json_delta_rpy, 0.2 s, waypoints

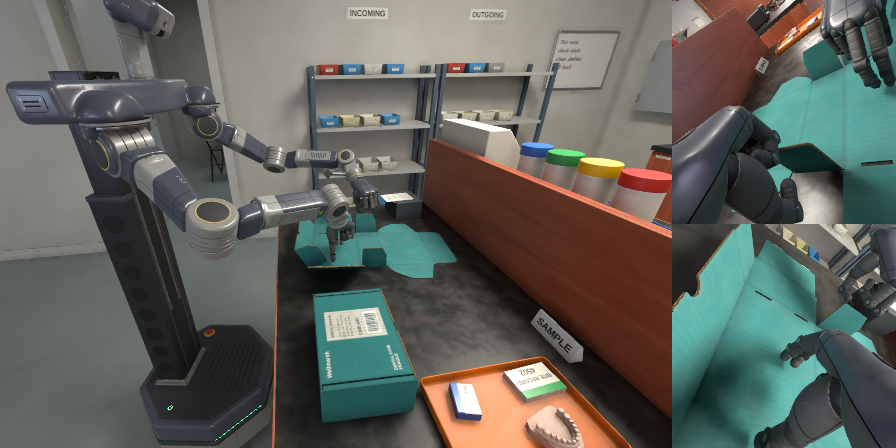R 543 -47 849, -1 0 -100, 17 99 0, 83, tips 15 -1 125, 24 97 126, 7 97 125, -10 41 59, -21 41 54. L 647 141 880, 14 -26 -96, -47 84 -29, 4, tips 17 -24 106, 21 -42 63, 6 -44 74, -10 -40 66, -21 -39 60. Base. Camera 568 -870 1337, -3 90 -44, 100 2 -2

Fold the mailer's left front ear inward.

{"right": {"position": {"x": -39.7, "y": -1.4, "z": 2.2}, "rotation": {"roll": -0.1, "pitch": 0.0, "yaw": 4.6}, "grip": 0.94, "thumb": {"thumb_x": -0.1, "thumb_y": -4.7, "thumb_z": -0.8}, "index": {"index_x": -0.3, "index_y": 2.6, "index_z": 0.0}, "middle": {"middle_x": -0.1, "middle_y": 3.0, "middle_z": 0.9}, "ring": {"ring_x": 0.0, "ring_y": -0.9, "ring_z": 6.0}, "little": {"little_x": 0.0, "little_y": -0.9, "little_z": 5.1}}, "left": {"position": {"x": -39.6, "y": 22.6, "z": 21.1}, "rotation": {"roll": 6.8, "pitch": 3.8, "yaw": 7.9}, "thumb": {"thumb_x": 0.0, "thumb_y": -0.3, "thumb_z": -0.2}, "index": {"index_x": 0.0, "index_y": -0.1, "index_z": 0.0}, "ring": {"ring_x": -0.3, "ring_y": -0.1, "ring_z": 0.4}, "little": {"little_x": 0.2, "little_y": 0.0, "little_z": 0.1}}, "base": {"forward": -0.2, "left": 0.0, "turn_left": 0.0}}
